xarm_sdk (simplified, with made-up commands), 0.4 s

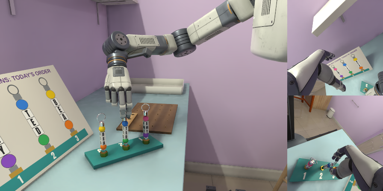R 475 -51 142, 0 0 -100, -35 94 0, 28, tips 15 26 124, 23 69 125, 6 68 125, -10 40 66, -21 39 60. L 624 -19 495, 0 0 -100, -100 0 0, 96, tips 15 12 123, 21 -106 124, 4 -106 125, -13 -107 122, -28 -104 102. Camera 281 565 364, 21 -94 -26, -98 -21 -2
right.set_servo_cartesian([474.8, -51.3, 141.6, -179.9, 0.2, -159.3])
right.set_gripper_position(248)
right.move_thumb(14.7, 25.5, 124.4)
right.move_index(23.5, 68.6, 125.4)
right.move_middle(6.2, 68.4, 125.2)
right.move_ring(-9.7, 39.7, 65.8)
right.move_little(-20.9, 38.9, 59.6)
left.set_servo_cartesian([624.4, -19.4, 495.3, -180.0, 0.1, -90.0])
left.set_gripper_position(850)
left.move_thumb(15.1, 12.0, 123.1)
left.move_index(21.1, -105.7, 124.2)
left.move_middle(4.0, -106.2, 125.3)
left.move_ring(-12.5, -106.9, 121.5)
left.move_little(-28.1, -104.4, 102.2)

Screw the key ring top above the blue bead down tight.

right.set_servo_cartesian([474.3, -50.5, 142.5, -179.8, 0.0, -113.3])
right.set_gripper_position(156)
right.move_thumb(14.7, 30.5, 124.4)
right.move_index(23.5, 63.6, 125.4)
right.move_middle(6.2, 64.3, 125.2)
right.move_ring(-9.7, 40.2, 65.1)
right.move_little(-20.6, 38.6, 59.9)
left.set_servo_cartesian([624.7, -18.9, 495.0, -180.0, 0.0, -90.0])
